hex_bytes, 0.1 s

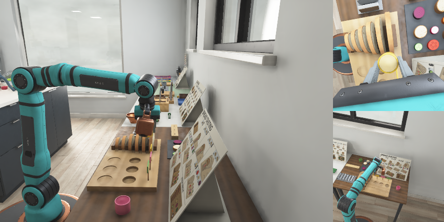R -85 371 978, -2 96 27, 100 0 7, 49. Base. Camera 520, 0 27 96, 100 -1 0

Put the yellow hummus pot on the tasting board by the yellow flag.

74476B88E800800800981800800800
